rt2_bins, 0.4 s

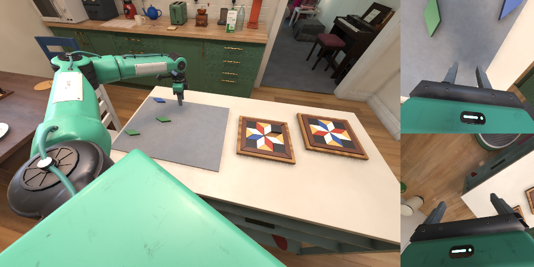R 458 -459 309, 0 0 -100, 0 100 0, 110. L 588 544 74, 0 0 -100, 83 55 0, 44. Base. Head 38 49. Camera 116 48 583, 51 40 -76, 61 -79 0

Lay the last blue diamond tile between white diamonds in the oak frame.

0 128 128 128 128 128 128 0 116 201 127 127 127 133 152 128 128 128 128 128
